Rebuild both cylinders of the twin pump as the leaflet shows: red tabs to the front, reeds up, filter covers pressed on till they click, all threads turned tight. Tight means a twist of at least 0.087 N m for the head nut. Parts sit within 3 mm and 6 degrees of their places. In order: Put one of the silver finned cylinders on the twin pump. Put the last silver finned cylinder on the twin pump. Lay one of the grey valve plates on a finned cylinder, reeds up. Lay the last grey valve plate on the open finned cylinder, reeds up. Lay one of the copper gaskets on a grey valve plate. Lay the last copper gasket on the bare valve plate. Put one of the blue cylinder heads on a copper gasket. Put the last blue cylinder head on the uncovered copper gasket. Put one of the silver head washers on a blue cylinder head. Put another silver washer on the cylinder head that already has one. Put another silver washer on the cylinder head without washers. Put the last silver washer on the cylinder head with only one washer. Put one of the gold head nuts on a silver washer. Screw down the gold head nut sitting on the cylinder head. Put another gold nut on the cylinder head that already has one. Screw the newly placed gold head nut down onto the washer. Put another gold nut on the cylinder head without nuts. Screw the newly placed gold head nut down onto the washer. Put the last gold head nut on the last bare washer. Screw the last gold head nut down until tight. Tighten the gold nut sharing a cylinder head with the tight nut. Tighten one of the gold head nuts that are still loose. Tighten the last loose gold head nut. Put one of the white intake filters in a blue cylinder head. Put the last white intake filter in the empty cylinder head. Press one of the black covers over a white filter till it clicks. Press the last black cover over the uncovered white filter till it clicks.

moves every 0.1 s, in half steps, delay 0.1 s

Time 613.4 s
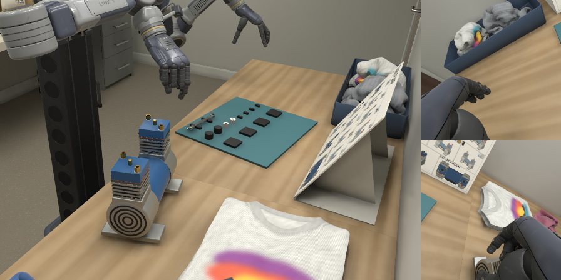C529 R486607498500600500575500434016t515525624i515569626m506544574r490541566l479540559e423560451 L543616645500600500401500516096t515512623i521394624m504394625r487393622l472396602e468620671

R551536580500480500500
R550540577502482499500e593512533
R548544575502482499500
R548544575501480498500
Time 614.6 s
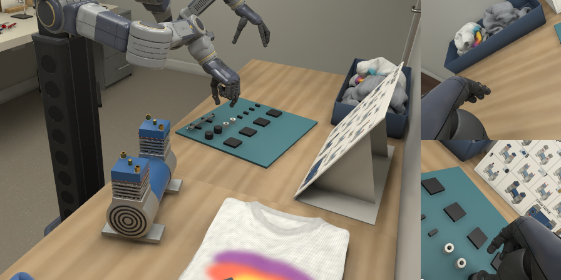C529 R520637549499600499596500472016t515525624i515569626m506544574r490541566l479540559e471575482 L543616645500600500401500516096t515512623i521394624m504394625r487393622l472396602e468620671

R534540551502488499500e524520544
R519532530502492499500
R507518512
hold
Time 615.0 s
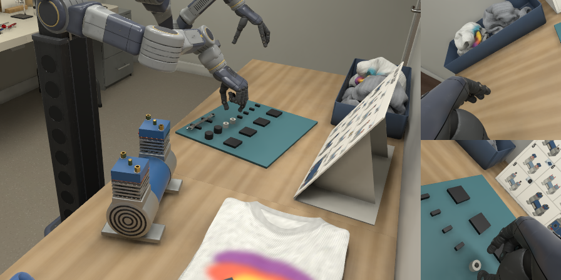C529 R526644557500600500598500478016t515525624i515569626m506544574r490541566l479540559e475578489 L543616645500600500401500516096t515512623i521394624m504394625r487393622l472396602e468620671

hold
hold
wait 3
R497498497
hold
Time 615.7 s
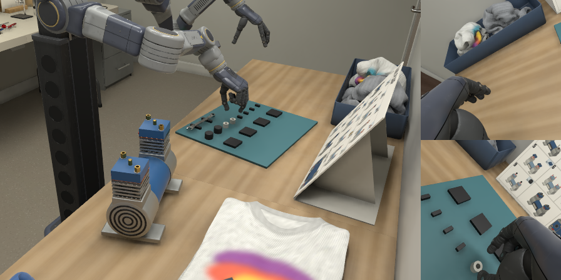C529 R526644557500600500598500478016t515525624i515569626m506544574r490541566l479540559e475578489 L543616645500600500401500516096t515512623i521394624m504394625r487393622l472396602e468620671

hold
hold
R499520498
R499540498500498500500
R497542497
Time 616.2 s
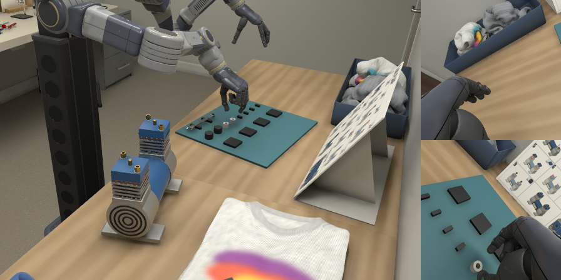C529 R526647557500600500598500478016t515525624i515569626m506544574r490541566l479540559e474581489 L543616645500600500401500516096t515512623i521394624m504394625r487393622l472396602e468620671

R496536499e500514506
R496520499
hold
R498498499
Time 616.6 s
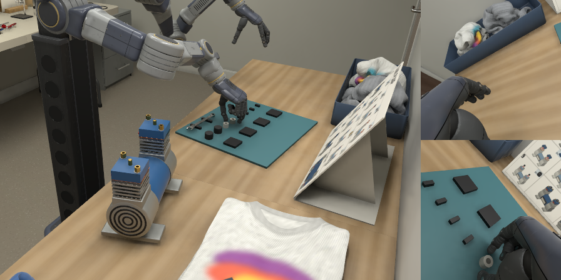C529 R526654557500600500598500479016t515525624i515569626m506544574r490541566l479540559e474583490 L543616645500600500401500516096t515512623i521394624m504394625r487393622l472396602e468620671

hold
Rt500503501i500495500
Rt500504501i500494500
Rt500505500i500494500
Rt500506500i500493500
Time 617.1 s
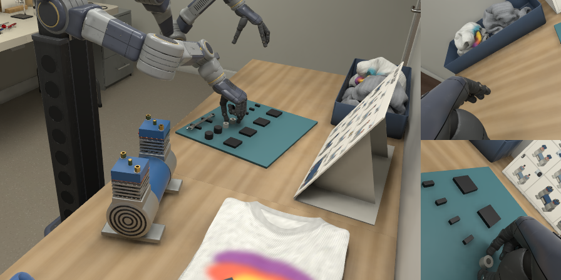C529 R526654557500600500598500479009t515529625i515563626m506544574r490541566l479540559e474583490 L543616645500600500401500516096t515512623i521394624m504394625r487393622l472396602e468620671

Rt500506500i501494500
Rt500505500i501493500
Rt501503499i501495499
Rt501507497i501491497m500500498r500500498l500500499
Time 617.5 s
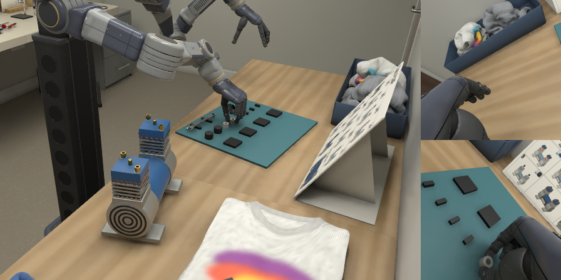C529 R526654557500600500598500479005t515532625i516560627m506544574r490541566l479540559e474583490 L543616645500600500401500516096t515512623i521394624m504394625r487393622l472396602e468620671

Rt501512496i502488495m500500497r500500497l500500497
Rt501514496m500500497
Rt501513496m500500497r500500497
Rm500500497r500500497l501501498
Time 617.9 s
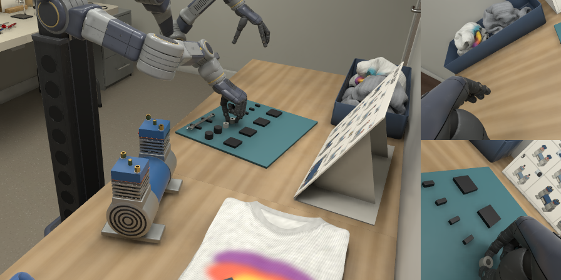C529 R526654557500600500598500479004t515532624i516559626m506544571r490541563l479540557e474583490 L543616645500600500401500516096t515512623i521394624m504394625r487393622l472396602e468620671

Rm500500497l501501498
Ri502488496m500500497r500500497l500501498
hold
R497496497m500500497r500501497l500500498
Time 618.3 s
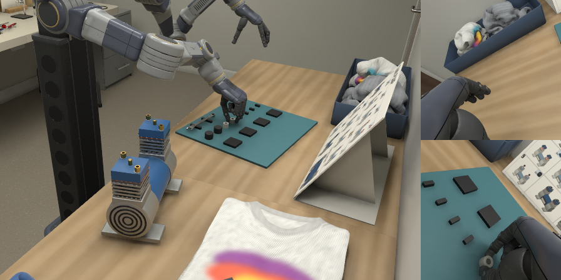C529 R526654557500600500598500479004t515533624i516559626m506544567r490541560l479541554e474583490 L543616645500600500401500516096t515512623i521394624m504394625r487393622l472396602e468620671

R495478495
R491456487500496500500m500500497r500501497l500501498
R475442460500490500500
R460438433500482500500e453452419
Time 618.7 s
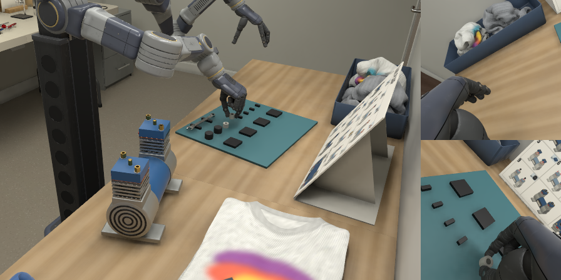C529 R523646553500600500598500482004t515533624i516559626m506544564r490542557l478542552e471579484 L543616645500600500401500516096t515512623i521394624m504394625r487393622l472396602e468620671

R453440421500478500500t502511497m500501498r500501499l500500499e435446408
R449442418500478500500e420450410
R449442418499476502500e407450415 Le501500498
R452442417499476502500e396446425
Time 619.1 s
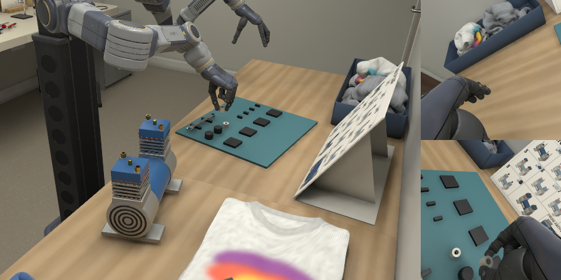C529 R513633535500600500600500500005t515532624i516559626m506545562r490542556l478542551e454567464 L543616645500600500401500516096t515512623i521394624m504394625r487393622l472396602e468620671

R452442417500476500500e385446436
R449442418500478500500
R449442418499478502500
R452440417501476502500
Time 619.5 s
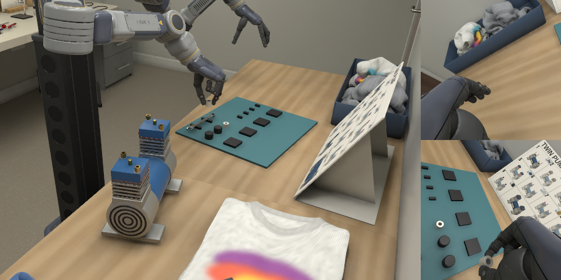C529 R502620517500600499599500517005t515532624i516559626m506545562r490542556l478542551e427556452 L543616645500600500401500516096t515512623i521394624m504394625r487393622l472396602e468620671

R452442417502476501500e370504484
R450444416500476500500e380528493
R448450414499476502500
R449456412501476502500
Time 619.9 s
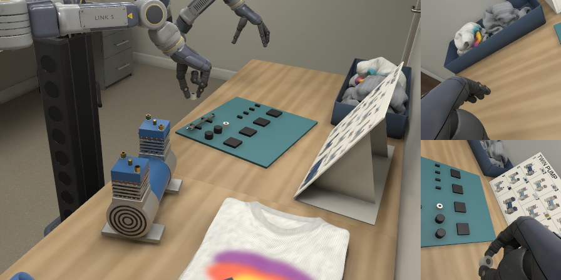C529 R492608499501600499594500534005t515532624i516559626m506545562r490542556l478542551e400558450 L543616645500600500401500516096t515512623i521394624m504394625r487393622l472396602e468620671

R448468409501476502500
R444480406499474502500e434540515 Le500500500
R444498406499474502500e448538515
R448514409501478502500e461540514
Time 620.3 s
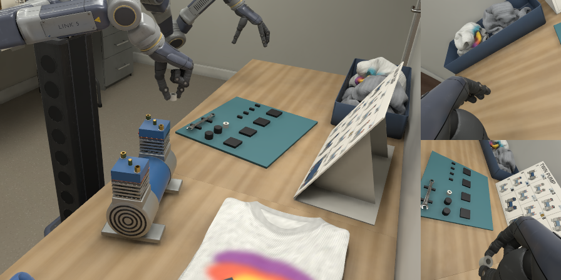C529 R479604476501600500585500553005t515532624i516559626m506545562r490542556l478542551e384567454 L543616645500600500401500516096t515512623i521394624m504394625r487393622l472396602e468620671

R459522429501482502500e477536510
R471524453499488502500e486522507
R485516477499494502500
hold
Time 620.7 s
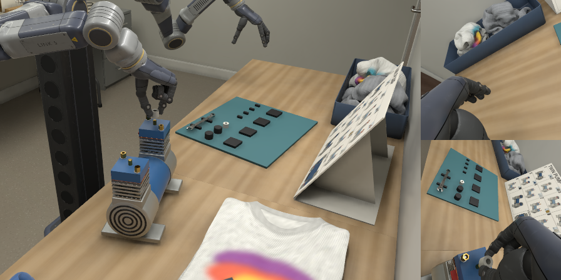C529 R474608467500600500581500559005t515532624i516559626m506545562r490542556l478542551e380573456 L543616645500600500401500516096t515512623i521394624m504394625r487393622l472396602e468620671

hold
hold
R498500501
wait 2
R499500502
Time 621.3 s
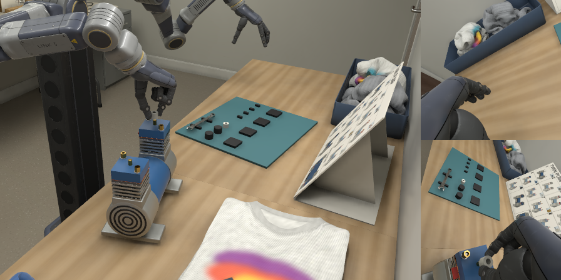C529 R474608467500600500581500559005t515532624i516559626m506545562r490542556l478542551e380573455 L543616645500600500401500516096t515512623i521394624m504394625r487393622l472396602e468620671

hold
R498500501
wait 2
R499504504
R499510504
R499512502
